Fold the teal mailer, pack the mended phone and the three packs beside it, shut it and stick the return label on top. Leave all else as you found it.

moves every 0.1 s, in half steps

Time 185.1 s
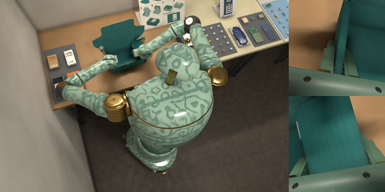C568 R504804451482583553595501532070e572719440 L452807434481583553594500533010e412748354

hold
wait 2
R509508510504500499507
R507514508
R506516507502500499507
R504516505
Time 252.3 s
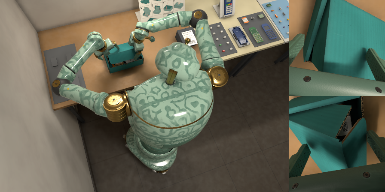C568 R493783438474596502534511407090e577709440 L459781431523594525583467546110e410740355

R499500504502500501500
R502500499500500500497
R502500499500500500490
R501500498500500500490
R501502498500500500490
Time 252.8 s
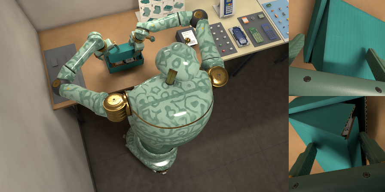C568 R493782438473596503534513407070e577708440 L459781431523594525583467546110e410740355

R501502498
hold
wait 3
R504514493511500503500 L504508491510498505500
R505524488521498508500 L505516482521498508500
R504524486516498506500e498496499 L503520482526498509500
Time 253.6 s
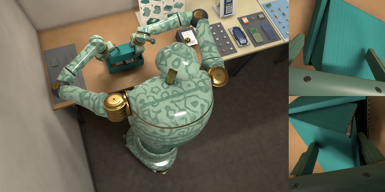C568 R494785437470595511534522409070e578708440 L460783429520593532584467544110e409741352

R504520486502500499497e496500499 L499512490526500509500
R505520488486500494500 L481480491519500507500
R506520486474500491500 L459446487
R508516479474500491500 L441438484494496502500
R510518470479500492520 L430450481484494503495
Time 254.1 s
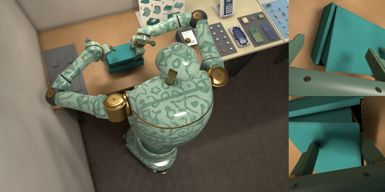C568 R495788434473596503535513407070e577710440 L452776425514589543585467541110e405738342

R509524474 L425460480478494502500
R506530486495500497521 L422462477475494501487
R504526493500500500500 L420462475475492501500
R504522493502500501503 L420462475475492501480
R503514495 L420462475473492501500
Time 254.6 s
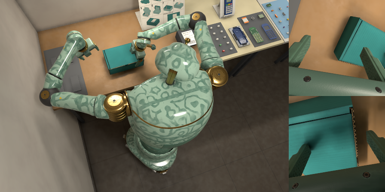C568 R496793431473596501535511407100e577713441 L431765419511596525582477553090e403729339

L427466477475494501500
L454478486484496501500
hold
hold
L500500500501500502490
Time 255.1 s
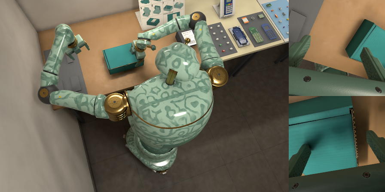C568 R496794431473596502535512407100e577713441 L421761416510599513580484558090e403725340

hold
hold
L500498500
hold
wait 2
R508470498488510503497
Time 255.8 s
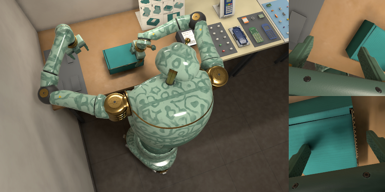C568 R496793430473596501534511407100e577713441 L421761416510599514580484558080e403725340

R516438499479520508492
R531440506477524513500
R542466509477526515493
R549482511475526515500
R549488513475526515494
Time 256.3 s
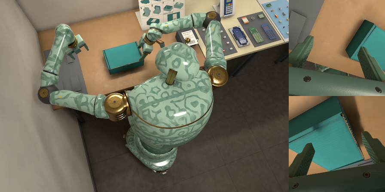C568 R506782433460591489511493401079e596713443 L421761416510599514580484558080e403725340

R550488515477526515500
R552488514477526515493
R550488515477526515500
R550488515478526517494
R550488515478526517500
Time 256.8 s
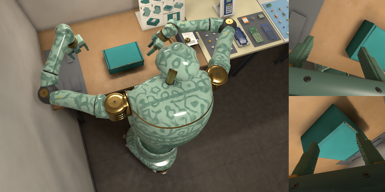C568 R520779437443580483489472405066e620721439 L421761416510599514580484558080e403725340

R552490514475526515494
R550490515477524515500e569516465
R550490515477526515495
R550490515477526515500
R550492515477526515495
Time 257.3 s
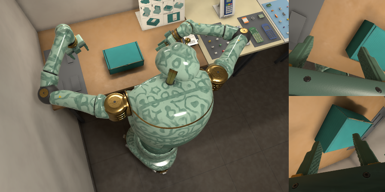C568 R534776442428567483472450418050e639726429 L421761416510599514580484558080e403725340

R550492515478526517500
R551494512478526517495
R553494512477526515500
R553494512477526515497
R551498512477524515500
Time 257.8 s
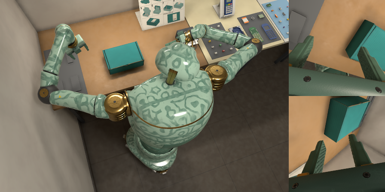C568 R548775445416553490463429440042e654729415 L421761416510599514580484558080e403725340

R551498512478526517497
R553500510478526517500
R555502509477526515500
R555504509477526515500
R555504509477526515496
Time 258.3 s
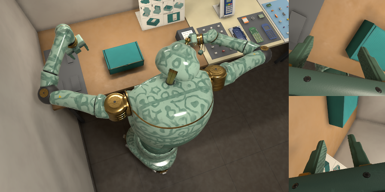C568 R563775448408539502463413466035e663727403 L421761416510599514580484558080e403725340

R554506507477526515500
R554506505480526516500
R556508507478526517500
R558510506477526515497
R558510506477526515500
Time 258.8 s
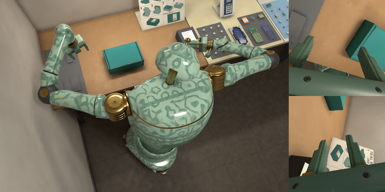C568 R578777450406527518471404494032e667723393 L421761416510599514580484558080e403725340

R558510506477526515500
R556510507477526515500e511494472
R556510507478526517500
R558510506478526517500
R556510505481526514497
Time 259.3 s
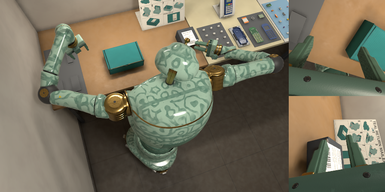C568 R594780452409519537488403521032e670721386 L421760416510599514580484558080e403725340

R534506501488516508500
R510502499
hold
hold
hold
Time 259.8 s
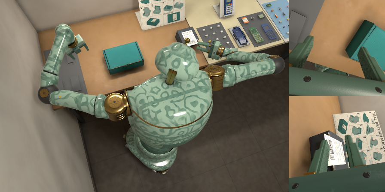C568 R597781452410519540491404525029e670720384 L421761416510599514580484558080e403725340

hold
hold
R496528509
R492556521
R490550532
R487528535
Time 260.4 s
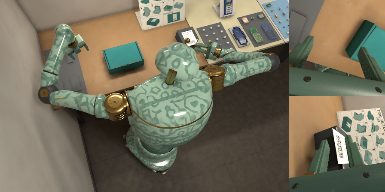C568 R595789456410518540491403525029e668725392 L421761416510599514580484558080e403725340

R487512533
R488504531
R493500521
hold
hold
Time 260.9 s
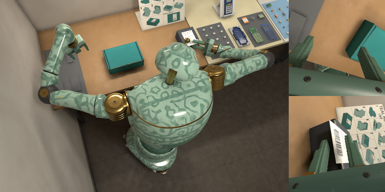C568 R593791463410519540491404525029e666728396 L421761416510599514580484558080e403725340

R501498498500500500486
hold
hold
hold
R500498500500500500485
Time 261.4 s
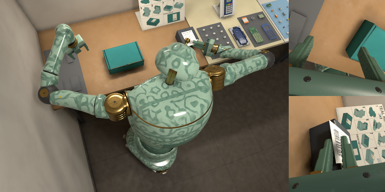C568 R593791462410519540491404525003e666728396 L421761416510599514580484558080e403725340

hold
R502504499
R501484498
R501460496
R503444495
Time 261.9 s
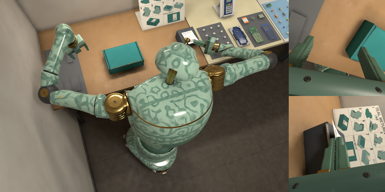C568 R593786462410519540491404525000e667726394 L421761416510599514580484558080e403725340

R501440496
R501440496
R501446498
R501466498
hold
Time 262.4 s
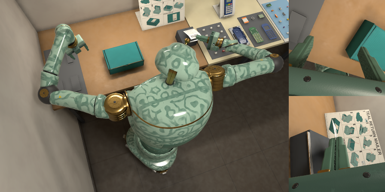C568 R593772461410519540490404525000e669720387 L421761416510599514580484558080e403725340

hold
hold
R455496494496500499500
R411492486491500496500
R395490483488500495500
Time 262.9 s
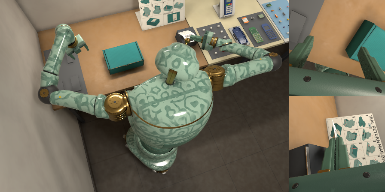C568 R581771460411522539489405529000e669722389 L421761416510599514580484558080e403725340

R397490484486500496500
R397492484486500496500
R397492482488500495500
R395490483488500495500
R395490483488498495500
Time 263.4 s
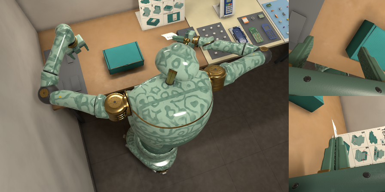C568 R552769456411530536486410540000e663728402 L421761416510599514580484558080e403725340

R396492480488498495500
R400496477490500495500
R400498471491500496500
R399500469493500498500
R401502466493500498500
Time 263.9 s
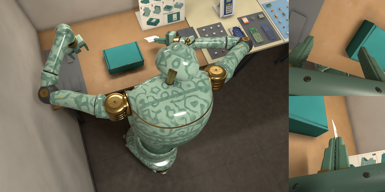C568 R524769449412536532482414548000e646736422 L421761416510599514580484558080e403725340

R402502464495500497500
R403504461498500499500
R404508457
R406510454
R407512452500500500500
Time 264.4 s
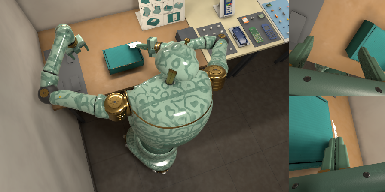C568 R500770439413537531482415550000e620748435 L421761416510599514580484558080e403725340

R409512453
R414514454
R438524466
R467536478e465526485
R490544486e491524484
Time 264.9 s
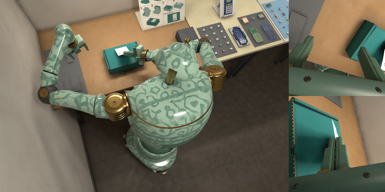C568 R481777429413537531482415550000e598758435 L421761416510599514580484558080e403725340

R503542489
R505540488
R505536488
R506530486
R507526488
